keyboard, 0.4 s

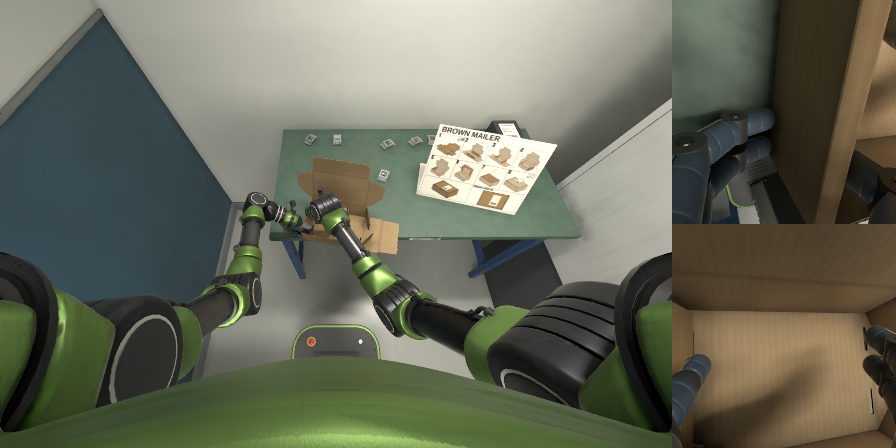R -21 833 487, 34 85 41, 94 -30 -15, 113, tips 0 -64 147, 12 66 147, -12 66 147. L -127 890 430, 38 93 -1, 91 -37 -17, 23, tips 0 24 143, 12 -15 147, -12 -16 147. Base. Head 0 62. Camera 912, 0 88 47, 100 0 0

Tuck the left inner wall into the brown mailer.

R> f1 w1 z3 thumb 0 -1 0 L> w1 x13 thumb 0 -7 -1 index 0 9 -4 middle 0 9 -4
